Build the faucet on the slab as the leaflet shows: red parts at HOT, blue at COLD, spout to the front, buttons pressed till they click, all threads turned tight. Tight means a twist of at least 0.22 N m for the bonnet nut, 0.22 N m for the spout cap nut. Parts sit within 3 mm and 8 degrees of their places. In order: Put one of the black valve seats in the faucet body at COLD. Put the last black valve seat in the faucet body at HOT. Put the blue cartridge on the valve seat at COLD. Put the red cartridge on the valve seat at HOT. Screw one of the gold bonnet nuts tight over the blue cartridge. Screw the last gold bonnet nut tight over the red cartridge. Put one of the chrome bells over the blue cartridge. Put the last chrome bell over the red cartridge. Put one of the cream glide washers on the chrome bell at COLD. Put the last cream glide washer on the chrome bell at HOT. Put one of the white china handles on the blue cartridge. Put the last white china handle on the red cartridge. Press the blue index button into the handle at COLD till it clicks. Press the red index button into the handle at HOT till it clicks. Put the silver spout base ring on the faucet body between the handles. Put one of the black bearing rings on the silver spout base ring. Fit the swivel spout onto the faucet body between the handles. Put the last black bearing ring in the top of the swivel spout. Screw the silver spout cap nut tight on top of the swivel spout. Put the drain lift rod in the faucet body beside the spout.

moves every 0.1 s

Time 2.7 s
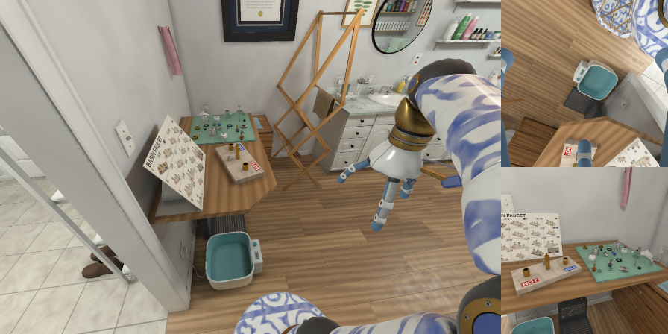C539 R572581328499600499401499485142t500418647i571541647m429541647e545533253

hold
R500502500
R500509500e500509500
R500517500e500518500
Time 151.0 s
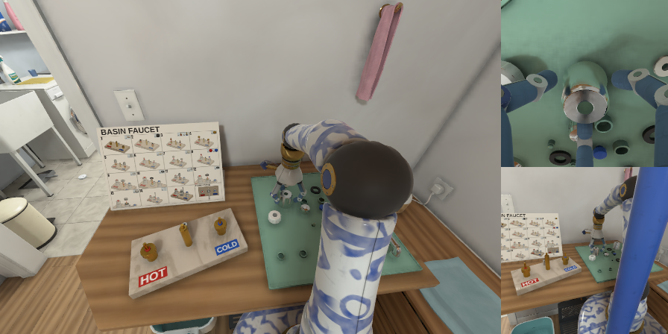C539 R531628371499600499581501559061t500462647i533519647m467519647e536537295

Rt500505500i496497500m504497500
Rt500505500i496497500m504498500
Rt500505500i495498500m504498500
Rt500505500i495498500m504498500
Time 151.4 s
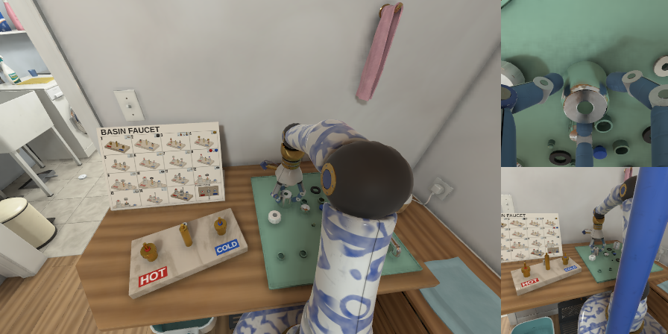C539 R531628371499600500581501559049t500468647i528516647m471516647e536537295

Rt500505500i495498500m504497500
Rt500505500i496497500m500500499
Rt500503499i496497498m505497498
Rt500508496i489493495m513493495
Rt500514494i482489491m520489492
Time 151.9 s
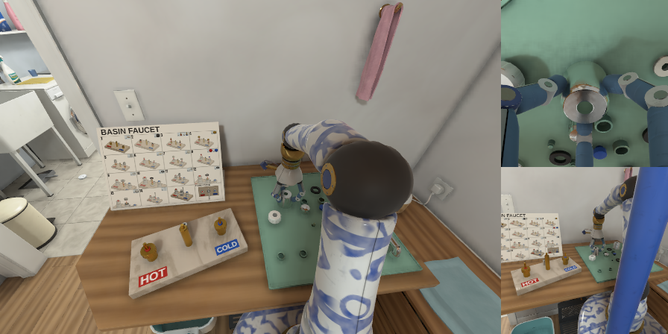C539 R531628371499600499581501559043t500472646i525514646m473515646e536537295

Rt500515494i481489491m521488491
Rm520489492
Ri481490492m519489492
Ri481491492
hold
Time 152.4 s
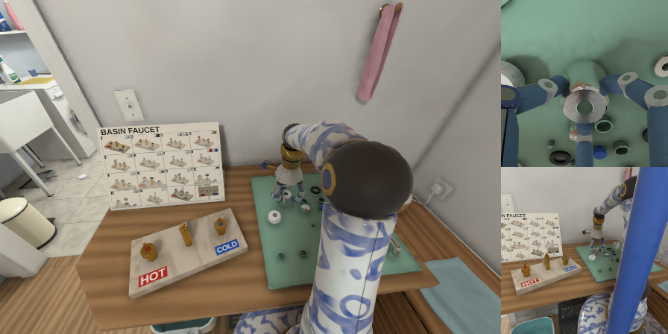C539 R531628371499600499581501559042t500472646i525514646m474515646e536537295

hold
R500491500
R497483498500499500500
R487475491500496500500
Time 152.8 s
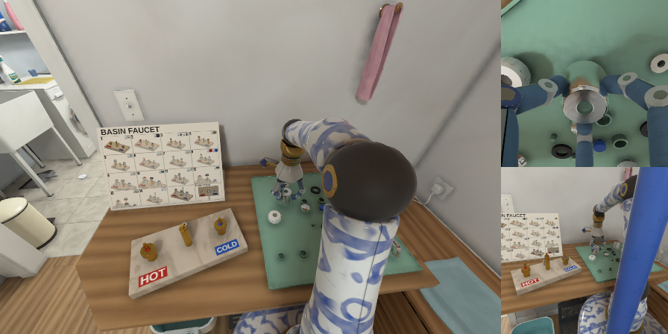C539 R530624370499600499580501560042t500472646i525514646m474515646e536536294

R474471484500494500500
R463471478500492500500
R458475474499491500500
R455478471499489500500
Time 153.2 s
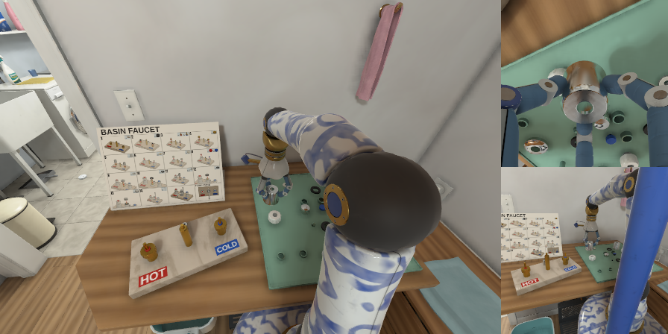C539 R515612361500600500572500570042t500472646i525514646m474515646e533533284

R453480471499488501500
R452481471499488501500
R453482471499488500500
R453483470499489500500
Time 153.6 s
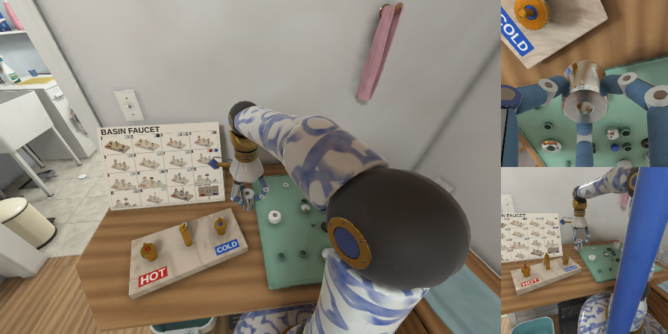C539 R497605349500600499560501580042t500472646i525514646m474515646e531532276

R454485471499490501500
R459488475499492501500
R466492479499494501500
R478500487
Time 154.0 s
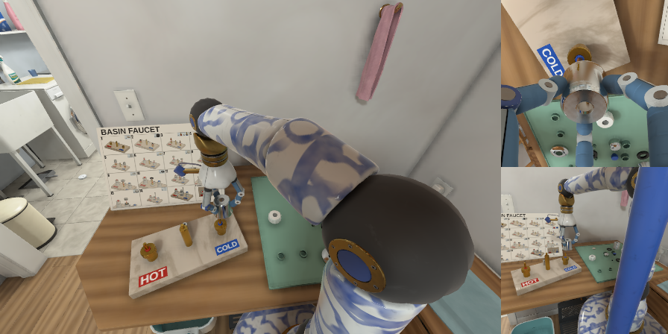C539 R480600338500600499550501587042t500472646i525514646m474515646e529532273

R489506494500498501500
R496506498
hold
Ri481491492m519488492
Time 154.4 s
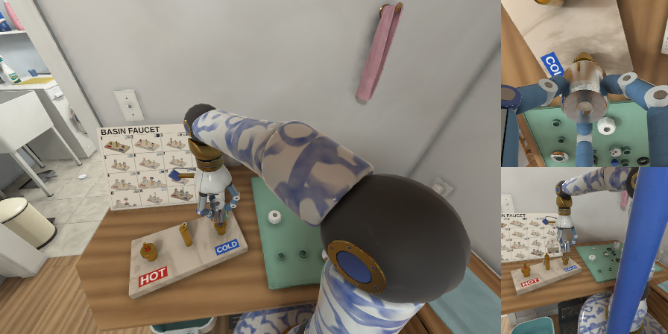C539 R477602336499600499548501588042t500472646i525514646m474515646e528532273

hold
R500500500
R500504500500500498500
R499508499501500496500
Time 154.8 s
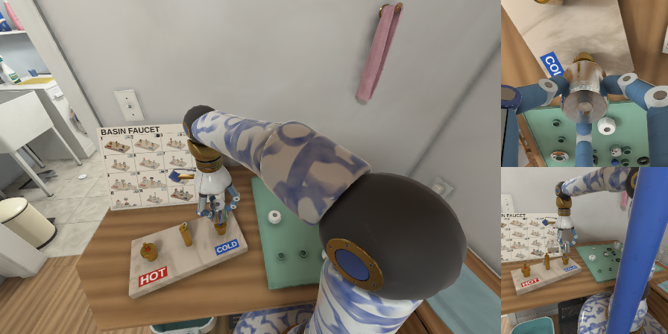C539 R477602336500600499548501588042t500472646i524514646m473515646e528532274

R499514499
R500519499
R501523500
R500524500
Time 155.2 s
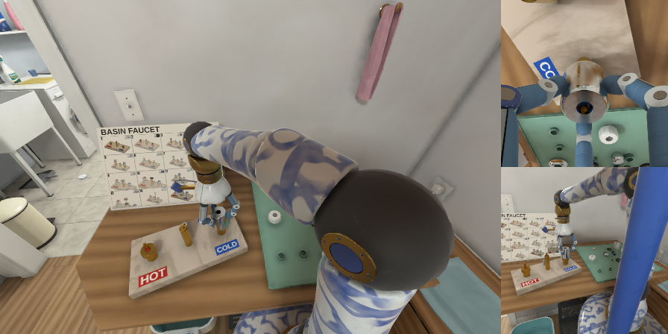C539 R477612336503600500548499588042t500472646i524514646m473515646e528532275

R500520500
R500515500
R500513500
R500513500
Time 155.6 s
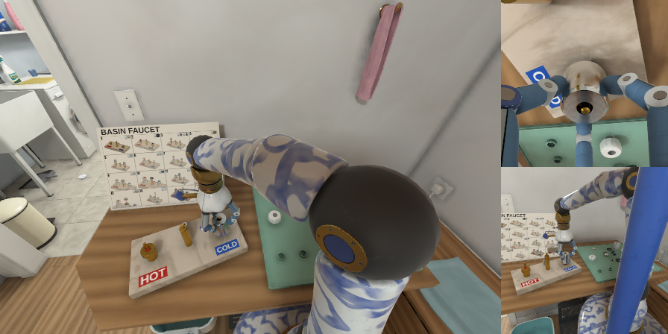C539 R477619336503600500548499588042t500472646i524514646m473515646e527532277

R500511500
R500507500
R501504500
hold
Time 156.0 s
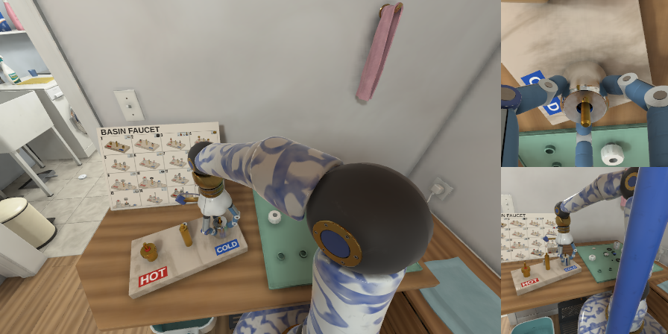C539 R477622336503600500548499588042t500472646i524514646m473515646e527533278

hold
hold
R499499500
R498499499
hold
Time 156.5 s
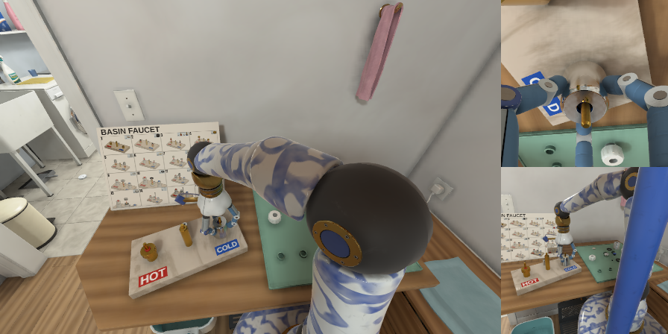C539 R476622336503600500548499588042t500472646i524514646m473515646e527533278

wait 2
R500500500t500508498i490495497m510494497
Rt500499500i499500500m501500500
Ri501500500m499500500
Rt500498500i501501500m499501500
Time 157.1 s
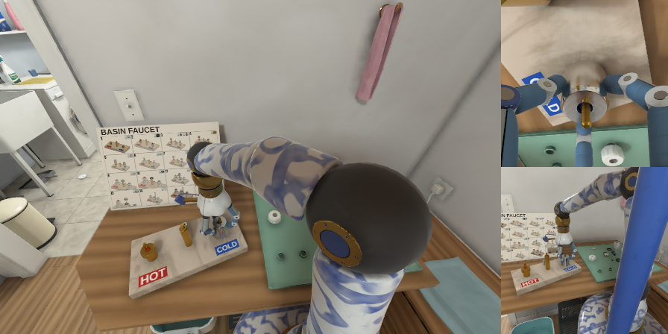C539 R476622336503600500548499588046t500470646i526515646m471516647e526533278

Rt500498500i502501500m499501500
Rt500497500i502501500m498501500
Rt500495500i504502500m497502500
Ri504502500
Rm499501499
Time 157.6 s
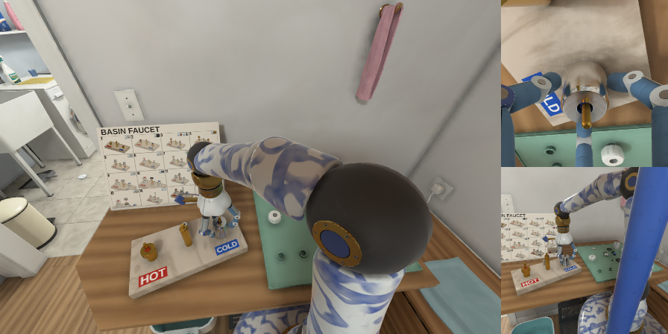C539 R476622336503600500548499588055t500465646i530518647m468518647e526533278

hold
Rt500499500
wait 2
R500491500
R500481500
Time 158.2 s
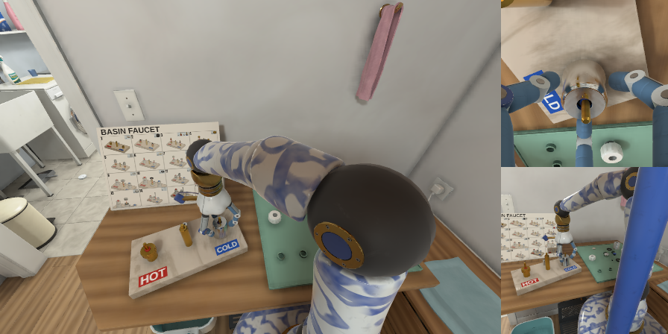C539 R476619335502600500548499588056t500464646i531518647m469518646e527533278

R501473500
R503471501t500497500i503501500m498502500
R514477507
R528487515500498500500
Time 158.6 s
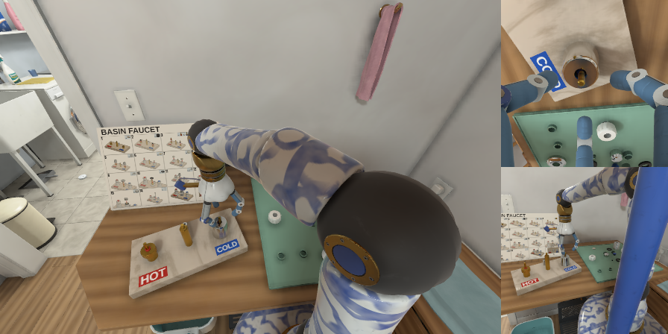C539 R479610337502600500548499588060t500462646i532519647m467519646e528532275

R541495522499497500500
R550498525499496500500
R553501527500495499500
R553502528500495499500
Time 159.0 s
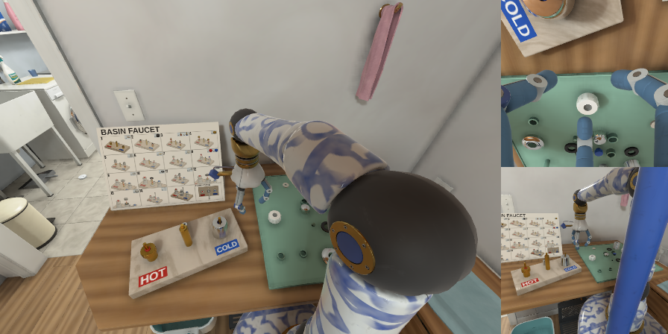C539 R501609349501600499542500591062t500461646i533519647m467520646e531532275

R553503528500495500500
R553504528500495500500
R553504527501495500500
R553504528501494500500
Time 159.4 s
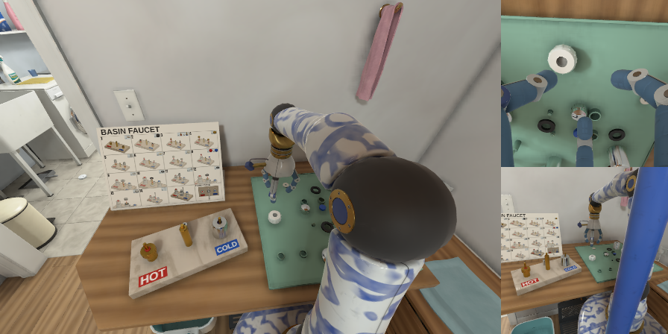C539 R524610362500600499535501594062t500461646i533519647m467520646e533533281

R553503528500494499500
R554503528500494499500
R553504528500494500500
R553504528501495500500
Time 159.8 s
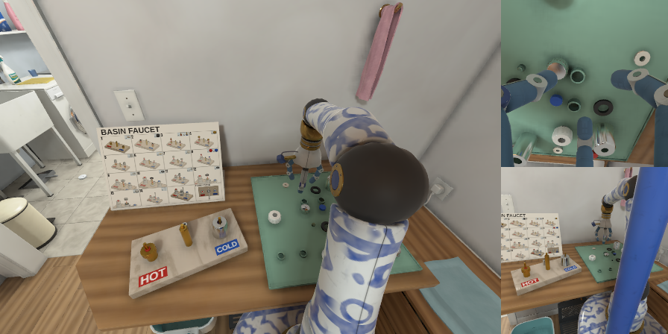C539 R544611373499600499527501596062t500461646i533519647m467520646e538536293

R553504528501495500500e521514529
R553503527501495500500e524517531
R553504528500495499500e524520532
R551506528500496499500
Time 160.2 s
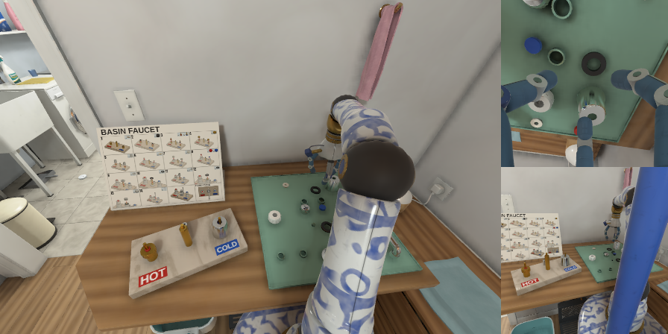C539 R569613386498600499519502598062t500461646i533519647m467520646e548544307

R544508524501497500500
R536509519501498500500
R522510512501498499500
R511511507
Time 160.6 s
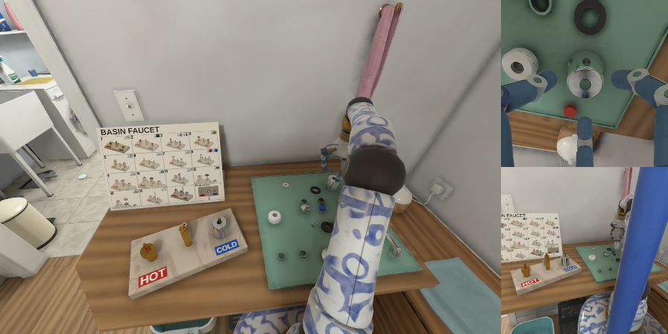C539 R582618393498600499515501599062t500461646i533519647m467520646e556553317

hold
hold
R499500500
hold
R500500500
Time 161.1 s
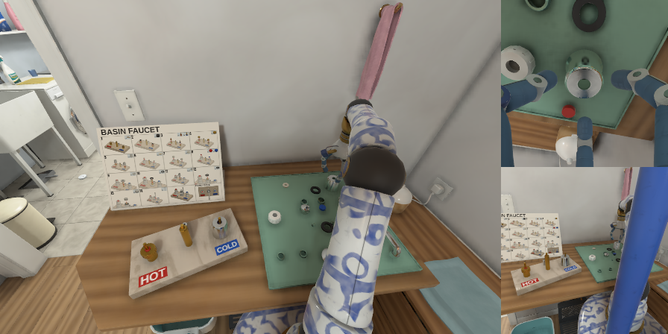C539 R583619394498600500515501599062t500461646i533519647m467520646e556553317

hold
R500504500
R498511500
R498516500
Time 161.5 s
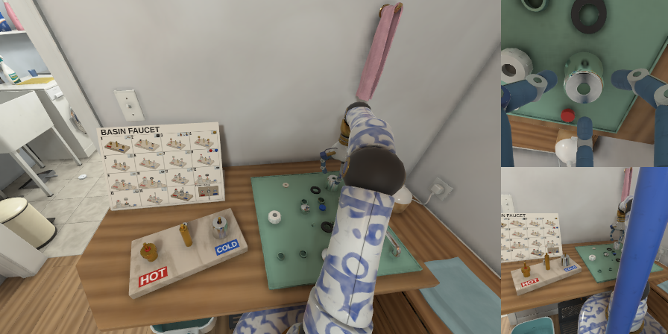C539 R582622394499600500515501599062t500461646i533519647m467520646e556553317

R499518500
R500516500
R500512500
R500507499
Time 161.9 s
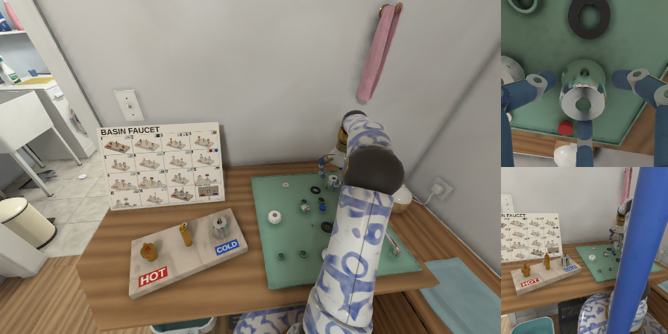C539 R582628394499600499515501599062t500461646i533519647m467520646e556554318

hold
R500500500
hold
Rt500505500i495498500m503498500
hold
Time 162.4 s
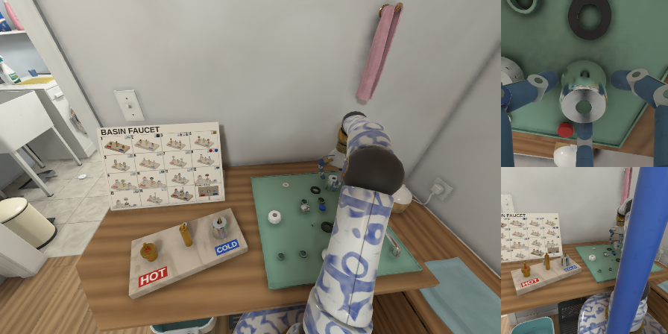C539 R582628394499600500515501599058t500463646i531518647m468519646e556554318

Rt500505500i496498500m503498500
Rt500505500i496497500m503498500
Rt500505500i496497500m503498500
Rt500504500i496497500m503498500
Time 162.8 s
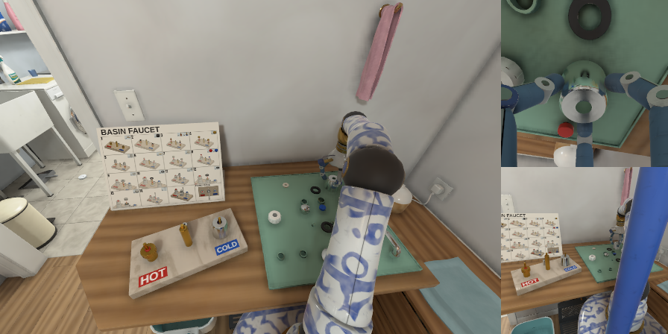C539 R582628394499600500515501599047t500469647i527515647m471517646e556554318

Rt500499500i496498500m503498500
Rt500499500i495498500m503498501
Rt500501500i499499500m500500501
Rt500508498i492495497m507496498
Rt500514496i485491493m514492494
Rt500516494i480489490m519489491
hold
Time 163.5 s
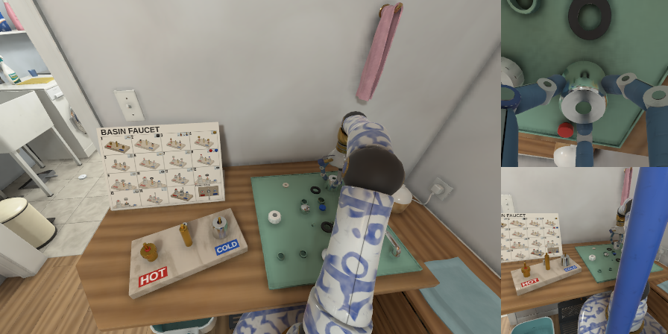C539 R582629394499600500515501599042t500471646i524514646m474515646e556554318

hold
R498492499
R493484496
R478480489500501500500
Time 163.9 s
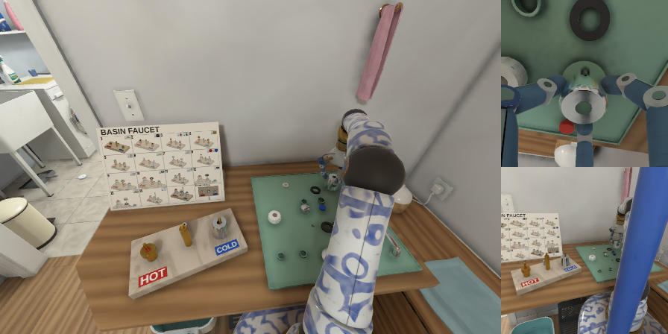C539 R582627393499600500515501599042t500471646i524514646m474515646e555552317

R462480482
R450482476500501501500
R446484473500502501500
R444485472
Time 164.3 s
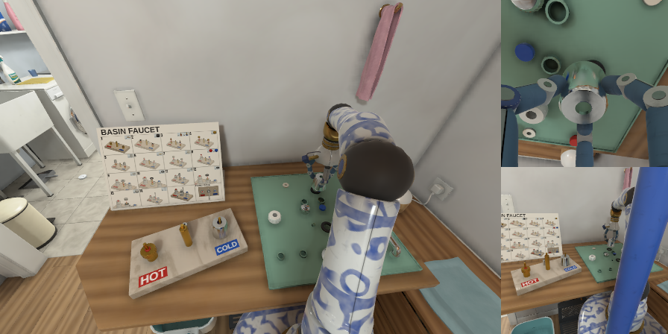C539 R562618383498600500518500598042t500471646i523514646m474515646e546542304

R442486472499501500500
R442487472499502501500
R443487472499502501500
R443486472499502501500
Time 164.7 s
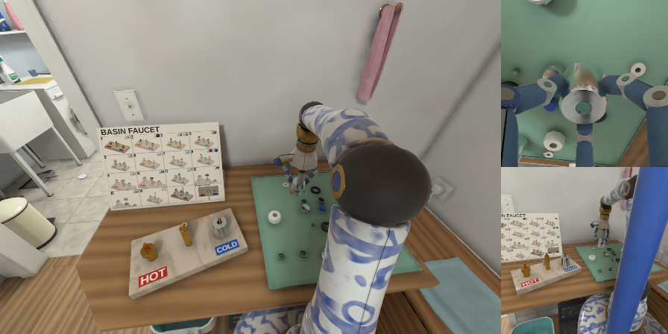C539 R538612371499600500520500598042t500471646i523514646m474515646e537535291

R443487472499502501500
R443487472499502501500
R443487472500502501500
R443487472500502501500
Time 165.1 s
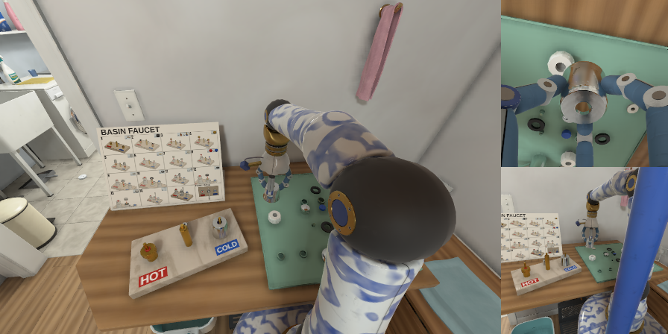C539 R514607359499600500523500597042t500471646i523514646m474515646e533533280

R443487472499502500500
R443487472499502500500
R442487472499502501500
R442486472500502501500
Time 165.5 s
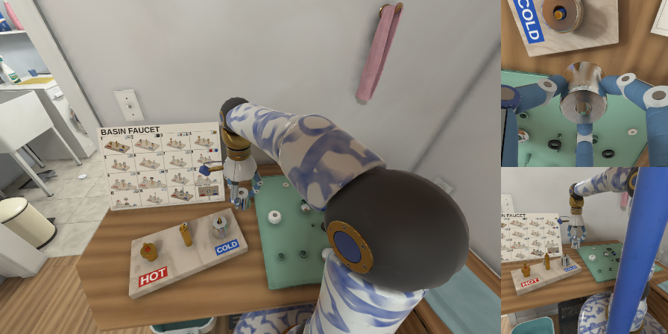C539 R489601346499600500526501597042t500471646i523514646m474515646e530532275

R442487473500502501500
R442487472499502501500i482491492
R443487472499502501500
R442488472
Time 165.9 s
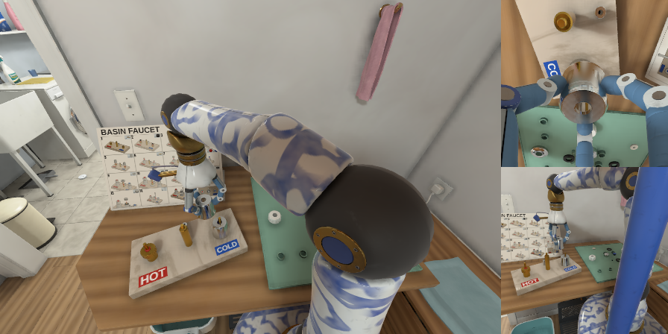C539 R465596333500600499529501596042t500471646i523514646m474515646e525533278

R442489472500502502500
R443493472
R445498473499501501500
R452508477499501501500
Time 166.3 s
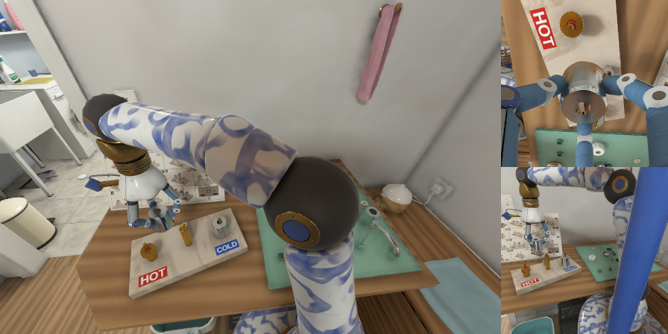C539 R441593321499600499531501595042t500471646i523514646m474515646e515536286

R464516484500501501500
R481518491
R493517497
R499510499
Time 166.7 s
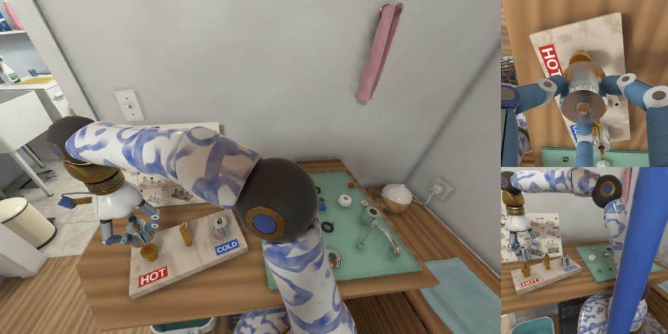C539 R431600316499600499532501595042t500471646i523514646m474515646e508539289

R500503500
hold
hold
R500503498499500499500
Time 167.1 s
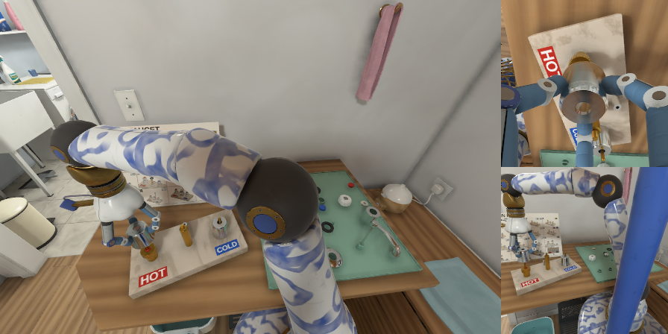C539 R431601316499600499532501595042t500471646i523514646m474515646e509539289

R500508497499500497500
R499514498499500497500
R499518499
R500522500
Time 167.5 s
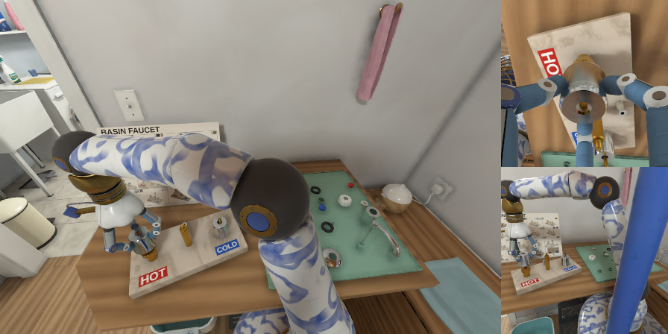C539 R431606315502600498532502595042t500471646i523514646m474515646e507540290

R501524500e501502506
R501522500
R501518500
R500516499
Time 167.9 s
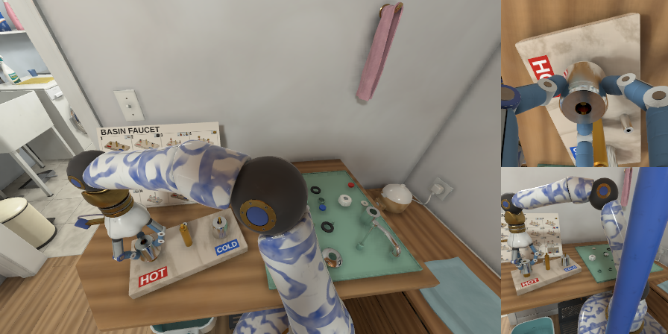C539 R431616315502600498532501595042t500471646i523514646m474515646e507541292

R500515500
R500512500
R500508500
R501504500
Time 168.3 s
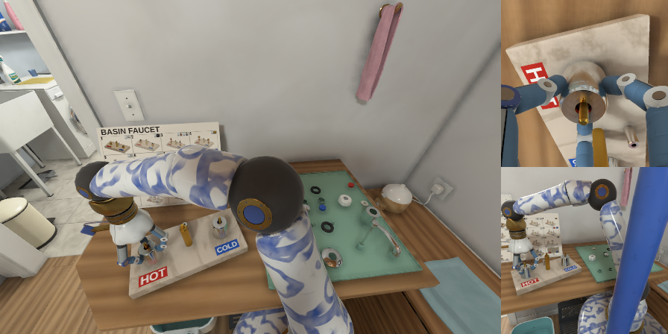C539 R431622315502600498532502595042t500471646i523514646m474515646e506542293

Rt500515494m518490492
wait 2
R500500500t500508498i491495497m509495497
Rt500499500i499500500m500499500
Ri501500500m499500500
Rt500498500i501501500m499500500
Rt500498500i502501500m499501500
Rt500498500i502501500m498501500
Rt500496500i505503500m496502500
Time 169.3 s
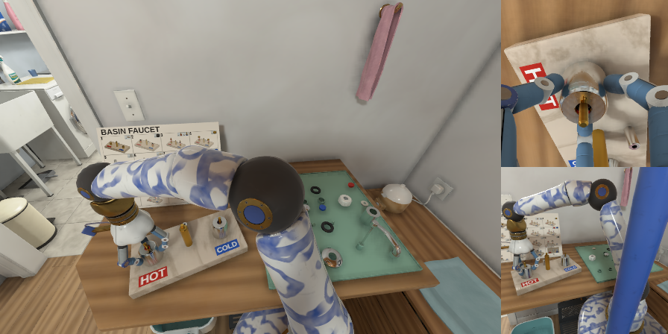C539 R431622315502600498532502595048t500468646i526515646m471517646e506541293

hold
Rt500497500i504502500m499500500
hold
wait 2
Rt500498501i502501501m498501501
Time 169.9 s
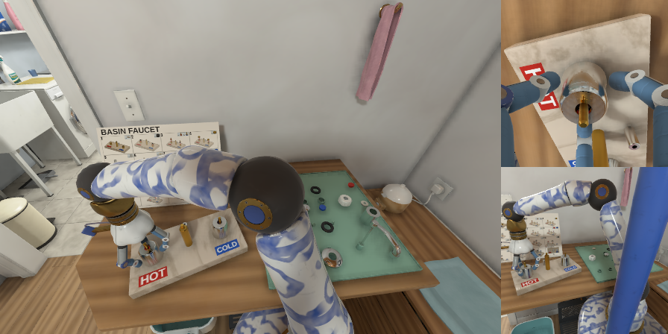C539 R431622315502600498532502595056t500464646i531518647m469518647e506541293

Rt500487503i512507503m488507503
Rt500471504i526515503m474515503
Rt500464501i534519500m466519500
Rt500470498i529516497m471517497
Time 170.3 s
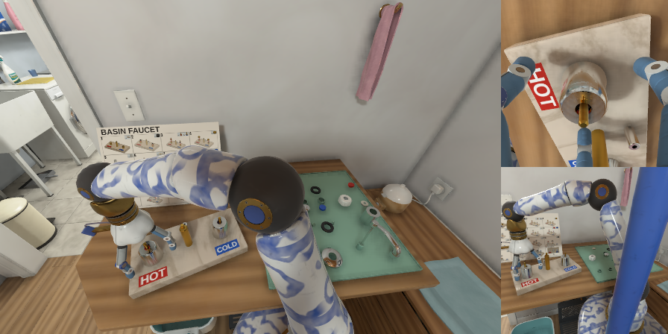C539 R431622315502600498532502595121t500432650i559534650m440534650e506541293

Rt500481496i517510496
Rt500489497
hold
Rt500499500
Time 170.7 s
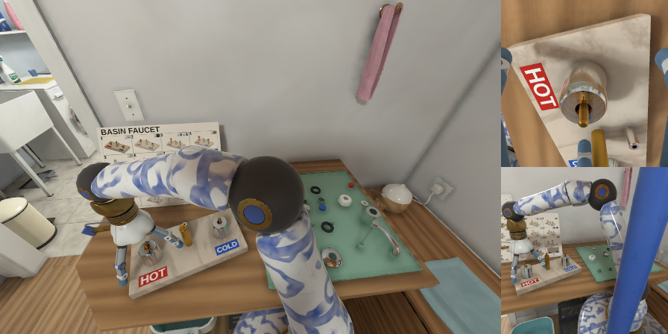C539 R431622315502600498532502595142t500417647i570541647m429541647e506541293

Rt500501500
R500497500t500508500i495497500m505497500
R500492500t500512500i490494500m510494500
R500484500t500511500i490494500
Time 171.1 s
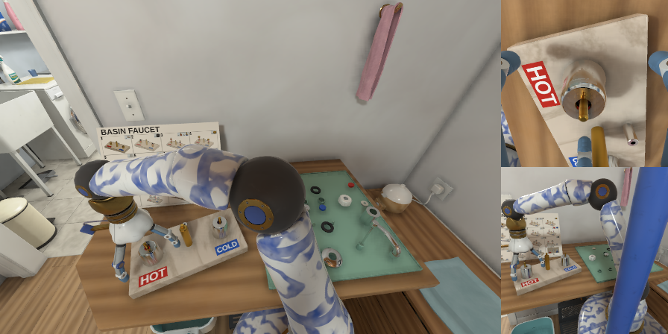C539 R431621315502600498532502595135t500424647i565538647m434538647e506541293

R500478500t500509499i490494499m509495499
R501473500t500506500i490494500m509495500
R501471500t500505500i490494500m509495500
R504470503t500505500i489494500m510494500
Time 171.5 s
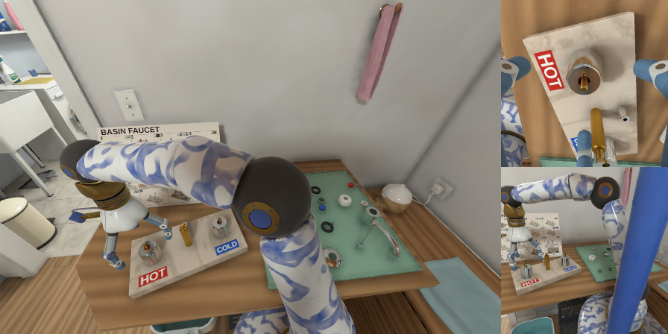C539 R431610315502600498532502595111t500434647i553531647m446531647e507540291

R510470507t500507500i490494500m509494500
R518473513t500508500i490494500m509494500
R526480519t500508500i490494497m510494500
R532489523t500508500i490494494m510495497
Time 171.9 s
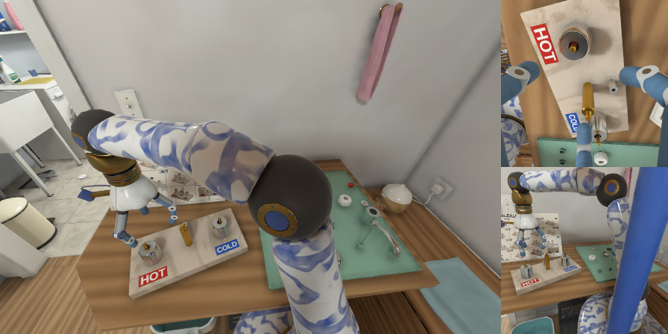C539 R440598322501600498532502595083t500445647i539522645m458524647e512538289

R536496526t500509500i490494490m511494493
R536501527t500509500i489494489m510494489
R536506527t500510497i490494492m510494489
R536509527t500511492i492495496m509495492
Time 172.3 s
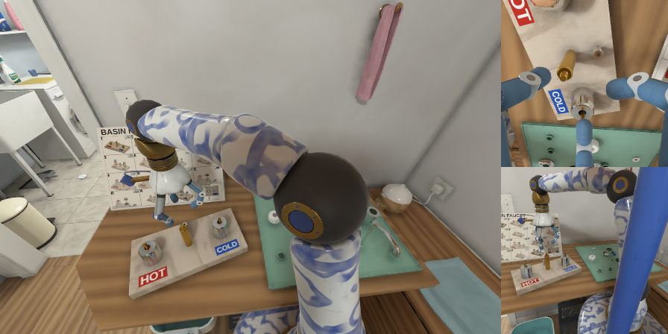C539 R455599333501600497532502595055t500457645i526515634m472516635e519535287

R537510526t500512488i498499498m505498496
R537510527t500512489i497499499
R536510526501500500500t500510493m503498499
R536510527t500508497m503498500
